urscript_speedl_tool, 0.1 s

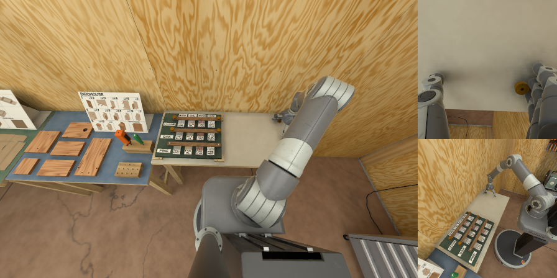R 531 854 590, 0 100 0, 3 0 100, 152, tips 0 -93 176, 30 90 178, 0 90 178, -30 91 178. Base. Camera 879, 0 87 50, 100 0 0

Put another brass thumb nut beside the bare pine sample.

speedl(in_tool([-0.001, 0.009, -0.040, 0.00, 0.00, 0.00]), a=5)
rq_move(0)
set_thumb([0.000, 0.000, 0.000])
set_index([0.000, 0.000, 0.000])
set_middle([0.000, 0.000, 0.000])
set_ring([0.000, 0.000, 0.000])
set_base([0.000, 0.000, 0.00])
